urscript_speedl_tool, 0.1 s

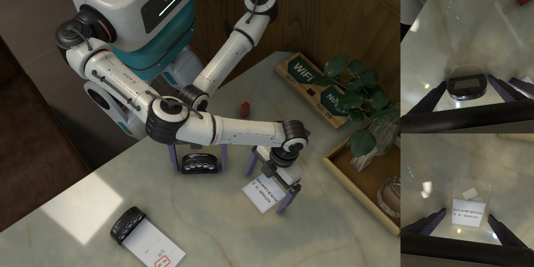R 104 1201 456, -21 97 -15, 59 0 -80, 128. L -77 1198 536, 0 97 -26, 100 0 0, 128. Base. Camera 1216, -6 88 47, 100 6 0

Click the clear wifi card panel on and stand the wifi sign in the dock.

speedl(in_tool([0.000, 0.000, 0.000, 0.00, 0.00, 0.00]), a=5) # right
rq_move(79) # right
speedl(in_tool([0.000, 0.000, 0.000, 0.00, 0.00, 0.00]), a=5) # left
rq_move(80) # left
set_base([0.000, 0.000, 0.00])
